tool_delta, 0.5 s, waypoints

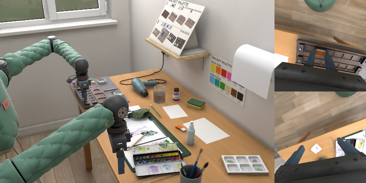R -80 667 847, 0 100 0, -24 0 97, 110. L -340 807 1636, 0 100 0, -39 0 92, 29. Base. Camera 857, -1 43 90, 100 2 0

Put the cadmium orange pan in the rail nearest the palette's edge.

R500500500 L500501507500500500471 B500500500
